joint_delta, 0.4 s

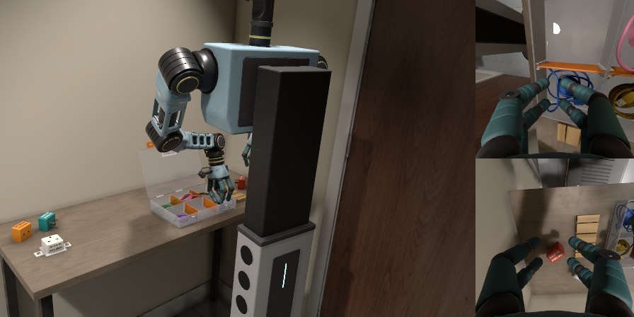R joints -7 -1 11 115 0 -108 -106, 360 -292 896, 0 0 -100, -10 99 0, 40, tips 19 -28 131, 19 28 131, -19 28 131, -19 -28 131. L joints 37 -3 -81 64 54 -81 -105, 290 -83 805, -30 -5 -95, 94 14 -30, 15, tips 19 16 131, 19 -15 131, -19 -15 131, -19 15 131. Torso joints 835. Base. Camera -864 750 1465, 75 -58 -33, -59 -80 8

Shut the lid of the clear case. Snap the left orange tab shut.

R500500500500500500500501t500500500i500500500m500500500r500500500 L533573481713427429627525t500513500i500487500m500486500r500514500 B500500500
